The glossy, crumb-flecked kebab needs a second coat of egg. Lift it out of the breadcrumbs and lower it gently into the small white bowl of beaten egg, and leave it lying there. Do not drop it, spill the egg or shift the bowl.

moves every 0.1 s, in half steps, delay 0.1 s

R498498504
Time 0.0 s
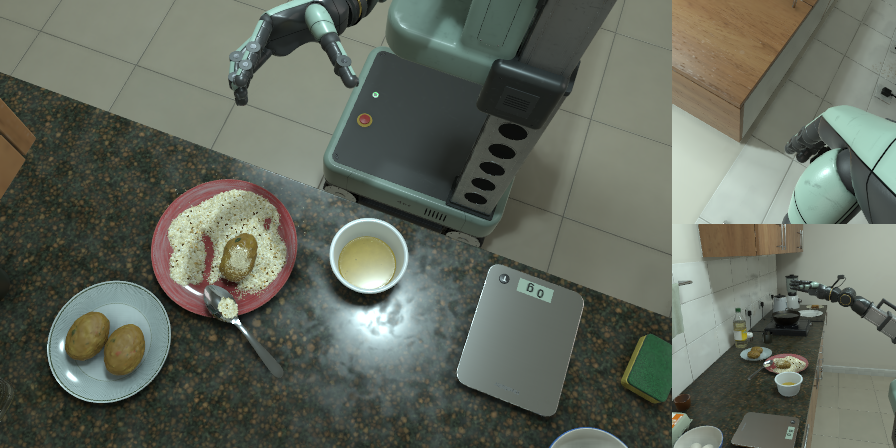C569 R490648348507485401400495493096t515488623i521606624m504606625r487607622e523673418

Rm500498500
Ri498500500m500481499r500489501
Ri496500500m500456485r500458494
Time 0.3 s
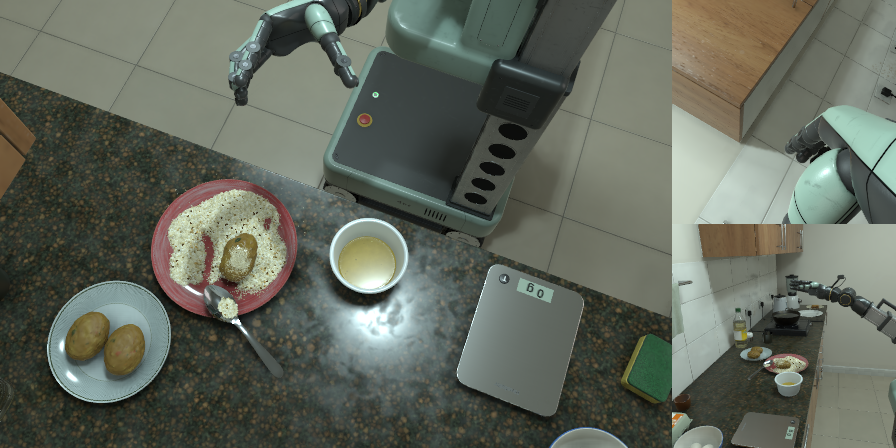C569 R489648348507485401400495493096t515488623i521606624m504601625r487604622e523673418

Ri495500500m502445462r502437467
Rm502459456r503449447
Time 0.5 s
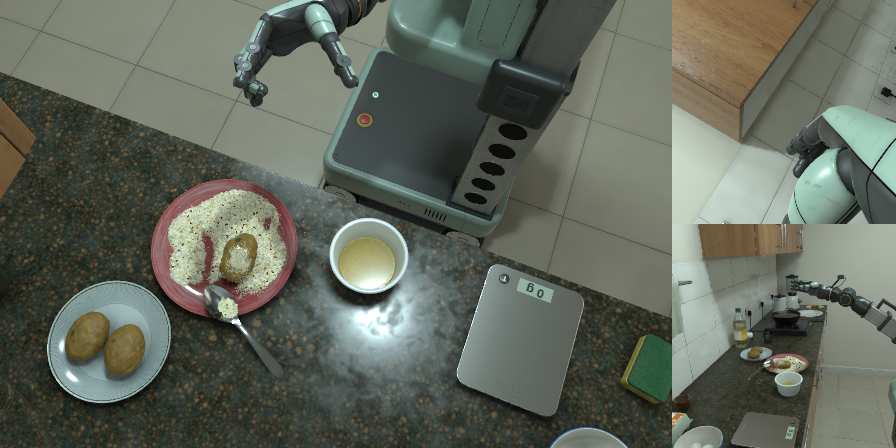C569 R489648348507485401400495493081t515488623i517606624m504561609r488563613e523673418

Ri498500500m502482469r502478457
Rr501496479
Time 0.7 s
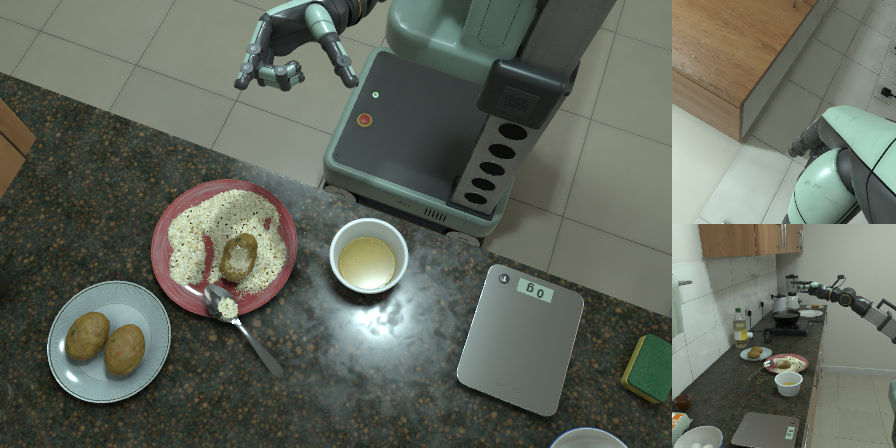C569 R490648348507485401400495493071t515488623i516604624m506544581r490540574e523673418

Rm500499494r500499493
Ri499500500m500500495r500500495
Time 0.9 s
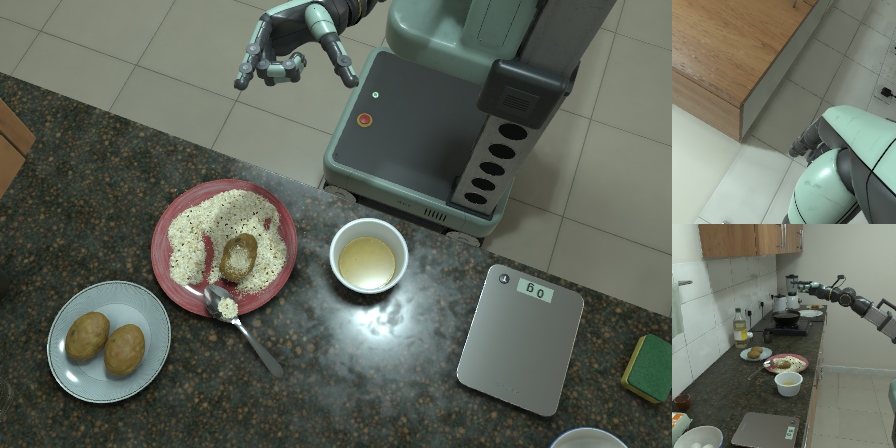C569 R489648348507485401400495493072t515488623i516605624m506543578r490539570e523673418

R496508505503500500500t500503501i500496501
R493526510509500499500t500505501
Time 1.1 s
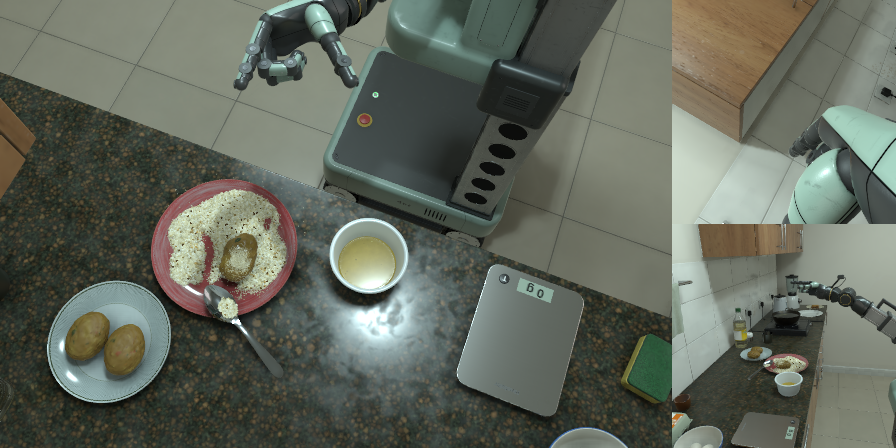C569 R489648348507485401400495493071t515488623i515604624m506543574r490540566e523674418

R485550516518502497500t500504501i500496501
R478572521528504494500t500504501i500495501
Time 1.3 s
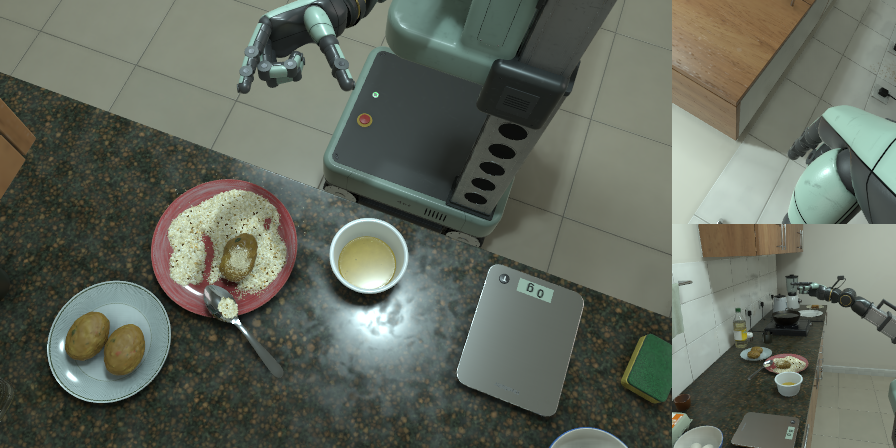C569 R489652349507489401400496493065t515492624i515601625m506543574r490540566e523675420

R475586523535506494500i500497501
R472594523542506494500t500507501i500493501m500500499r500500499
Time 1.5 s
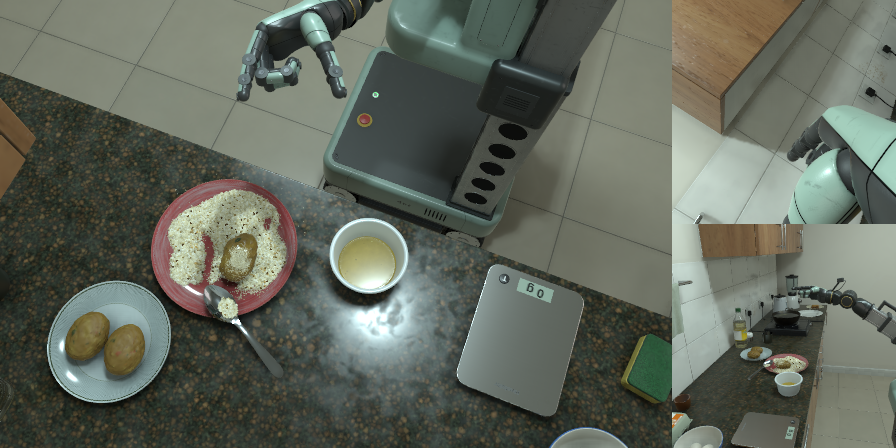C569 R487659350505498400400498495062t515494625i515598626m506543574r490540566e522677421

R474592522547508493500t500501500i500499500m500500501r501500500
R474590519547510493500m500500501r501500500
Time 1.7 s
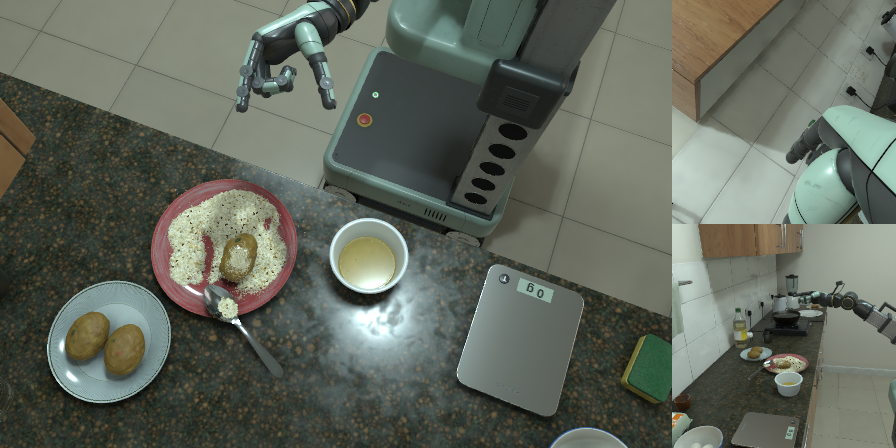C569 R484668352504510401400500496057t515497625i515595626m506543574r490540566e521678423

R474584519547512493500t500504500i500497500m500500499r500500499
R475582516548512495500t500500499i500501500m501500500r499500500
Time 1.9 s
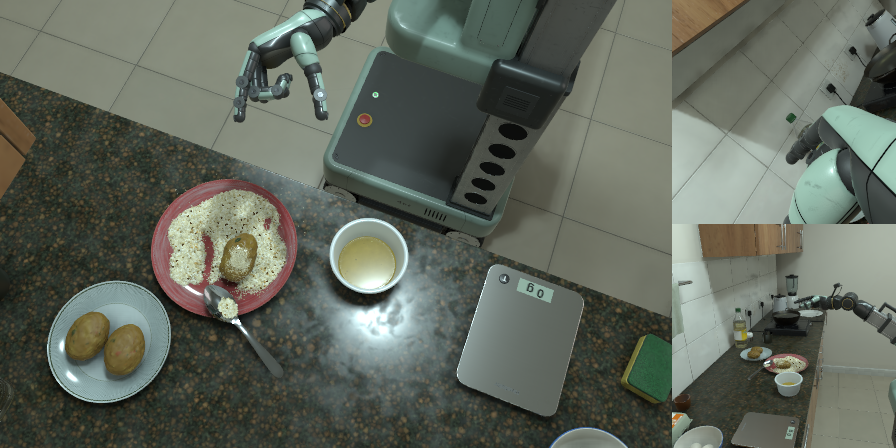C569 R482676353501523403400502500058t515496625i515596626m506543574r491540566e521679422

R476580515548514495500t500502500i500498500m500500499
R477580512548514495500t500498499i500503499m500500501r500500501
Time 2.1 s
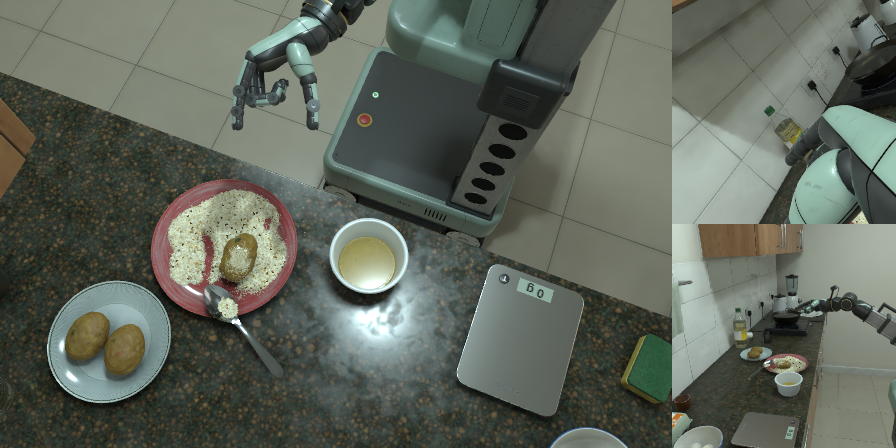C569 R480683354498536407400504504057t515498624i515595626m506543574r490540565e520679421

R478580511546516496500t500499500
R479582508546516496500
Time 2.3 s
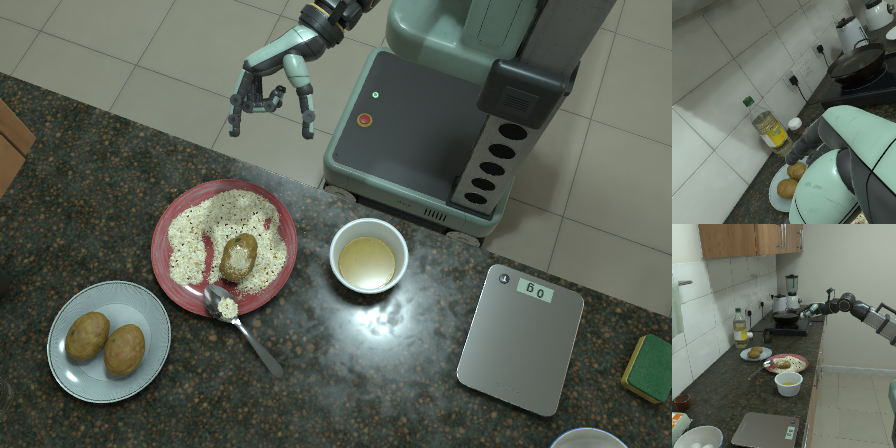C569 R478690355495548413400504508058t515497624i515596625m506543574r490540566e520679418

R478582506545518497500
R478584504545518497500
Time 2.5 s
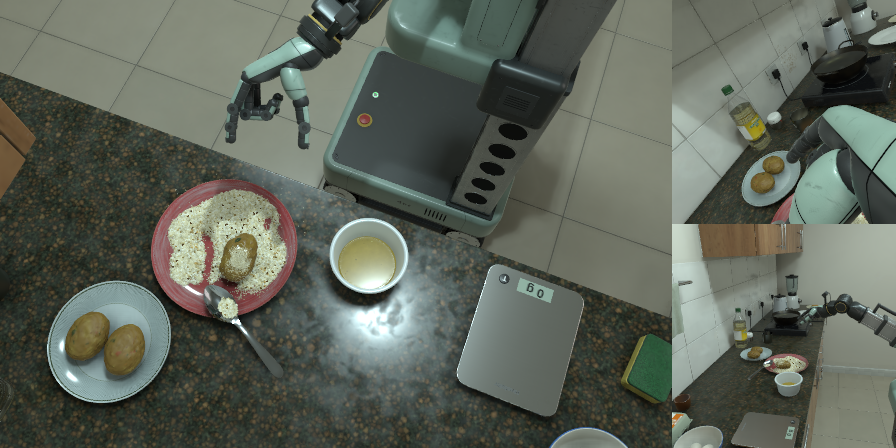C569 R477698356491559420401504514059t515497624i515597625m506543574r490540566e520681415

R477588502546520499500
R474592499544520500500
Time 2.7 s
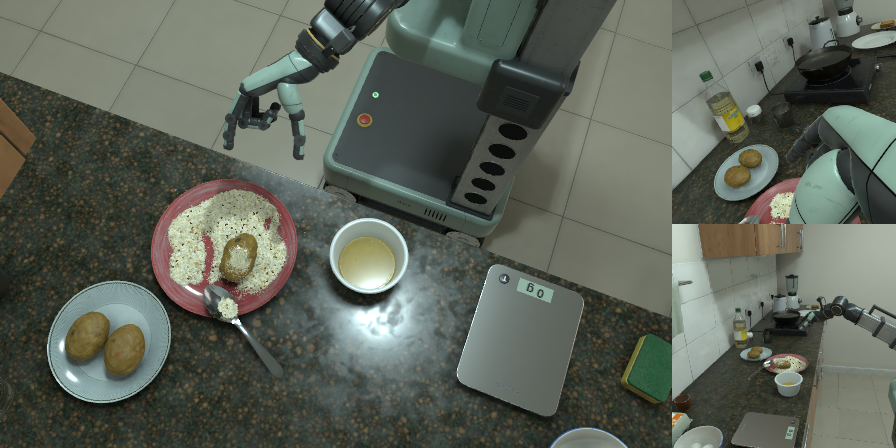C569 R474705356488569428402502519059t515497624i515597625m506543574r490540566e519683410

R474600494546522501500
R470608490544522503500
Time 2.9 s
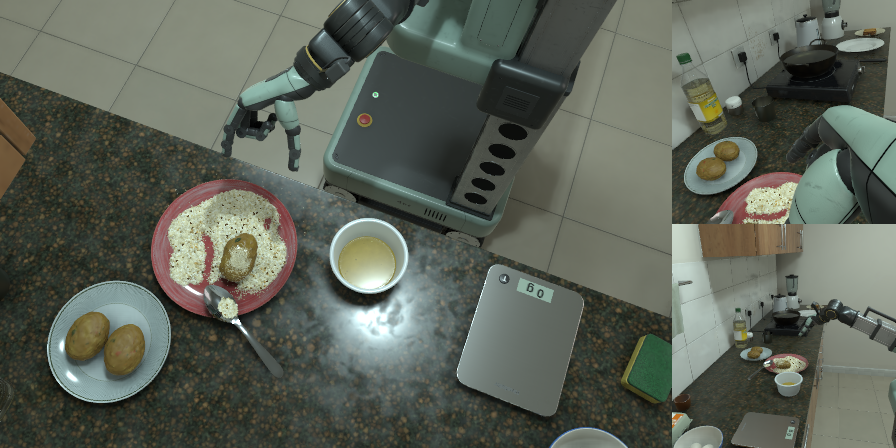C569 R472714356483577439403499525059t515497624i515597625m506543574r490540566e519686404

R471608484538520502500
R473602480528514502500
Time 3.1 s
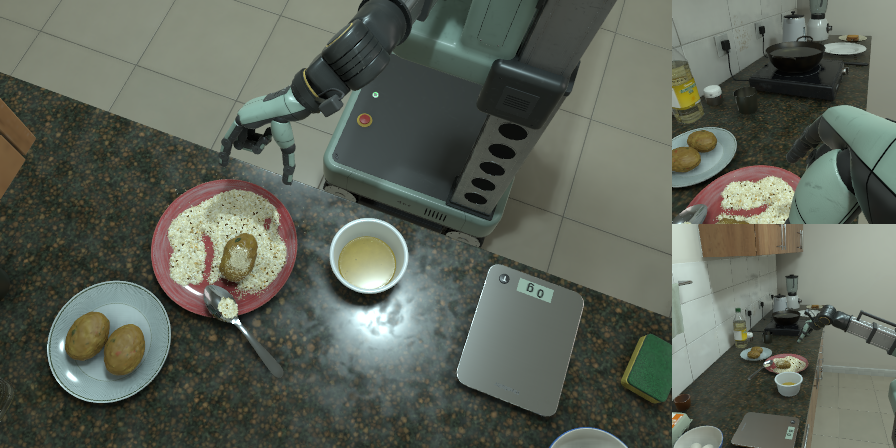C569 R470723355479584449405495531059t515497624i515597625m506543574r490540566e518692397

R477584482517510500500
R483564483508504501500
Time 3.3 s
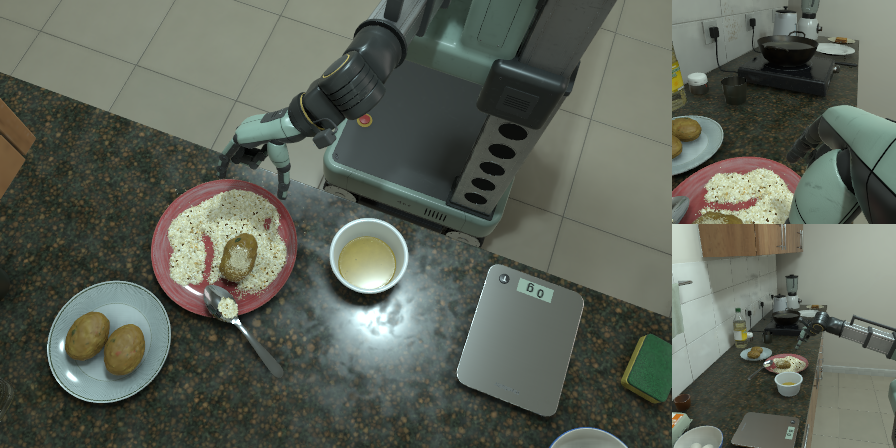C569 R468732354478587455406493533059t515497624i515597625m506543574r490540566e516697392

R489542488503502500500
hold
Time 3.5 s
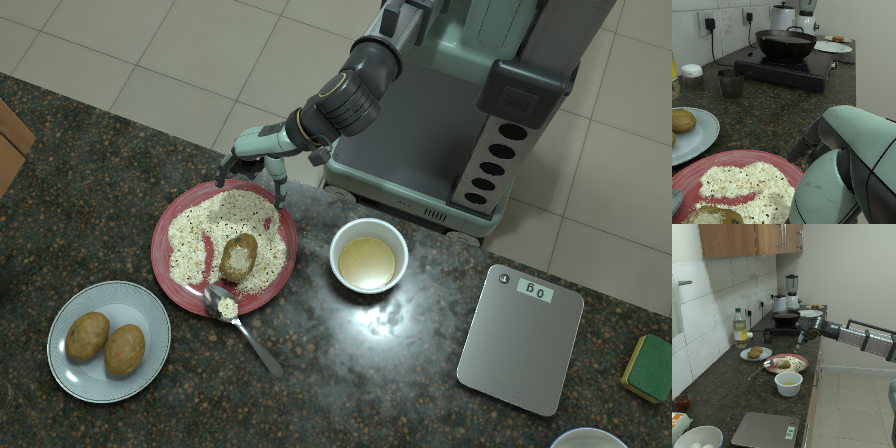C569 R467736352477587457406492534059t515497624i515597625m506543574r490540566e515701390

hold
R498500501
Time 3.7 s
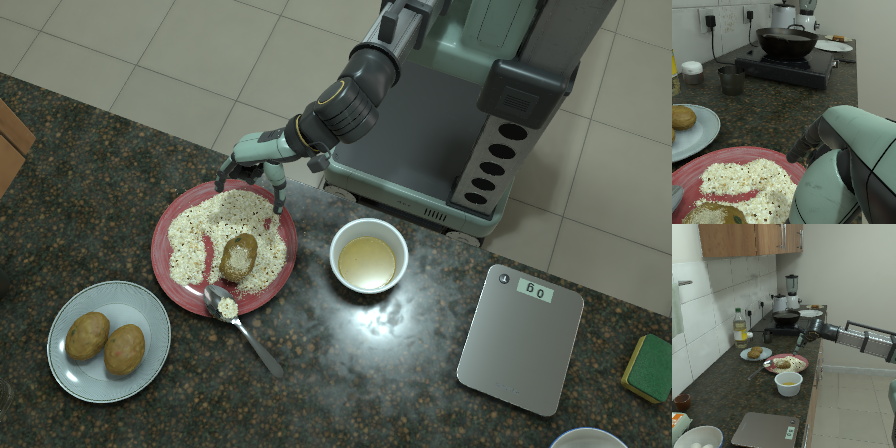C569 R466737352477587457406492534059t515497624i515597625m506543574r490540566e515702390

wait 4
R498496504
R496496505
hold
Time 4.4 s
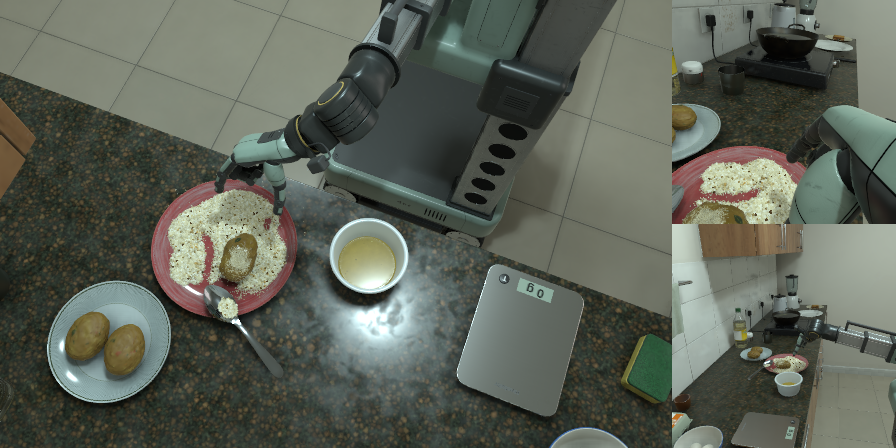C569 R466737352477587457406492534059t515497624i515597625m506543574r490540566e515702390

R498496504
hold
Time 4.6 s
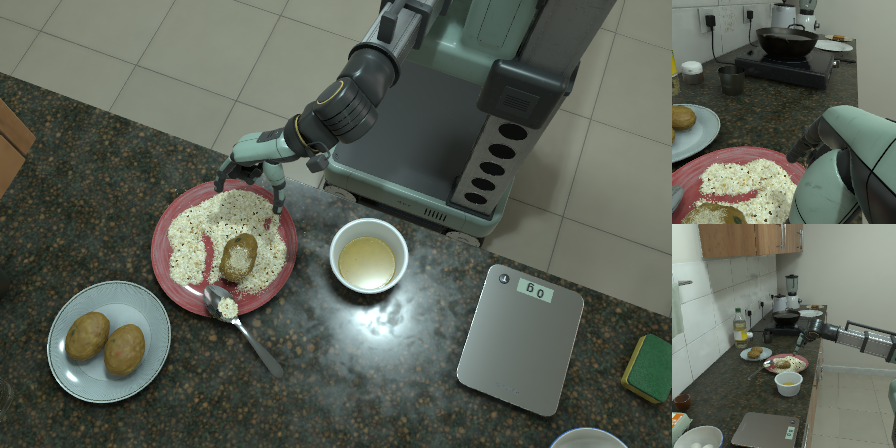C569 R466737352477587457406492534059t515497624i515597625m506543574r490540566e515702390

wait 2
R494514482t500502500i500497500
R491534460t500505500i500494500
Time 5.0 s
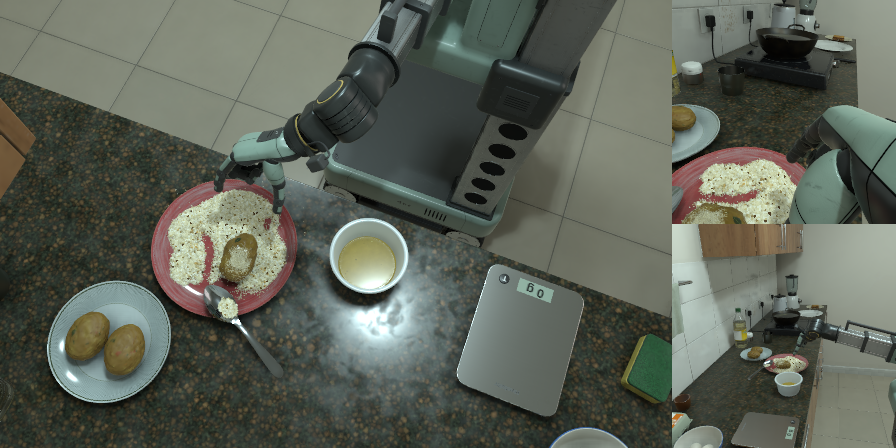C569 R466737352477587457406492534059t515497624i515597625m506543574r490540566e515702390

R484562437i500494500
R478580429t500504500i500495500
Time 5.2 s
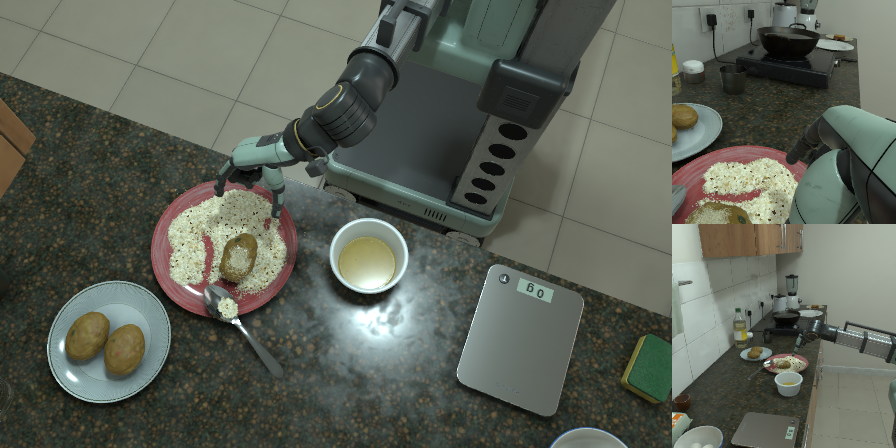C569 R465740348477587457406492534053t515500625i515593625m506543574r490540566e514705385

R477588435t500501500
R477582448t500506500i500492500m500500498r500500499
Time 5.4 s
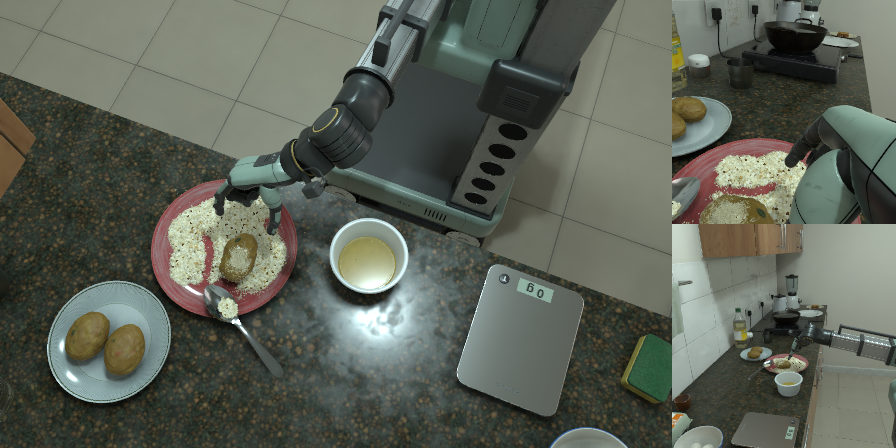C569 R463747342477587457406492534050t515502625i515590625m506543574r490540566e512712379

R483566463t500502500i500499500m500500499r500501500
R486548478i500501500m500500501r500501500
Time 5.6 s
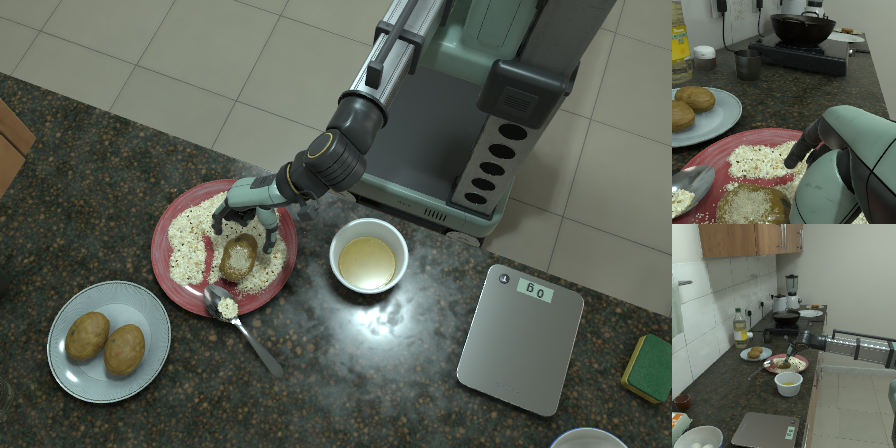C569 R462754337477587457406492534045t515504625i515586625m506543574r490540566e510717375

R492528489m500500501r500500501
hold
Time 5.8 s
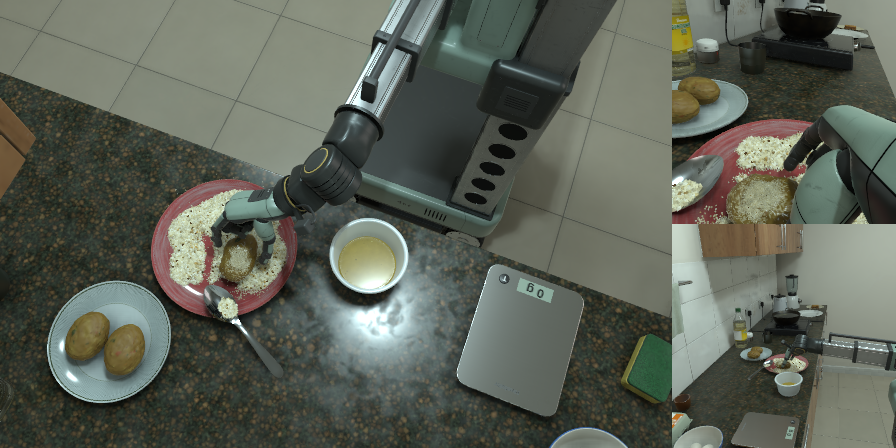C569 R461758335477587457406492534046t516505625i515588625m506543574r490541566e509720374

hold
R498498501
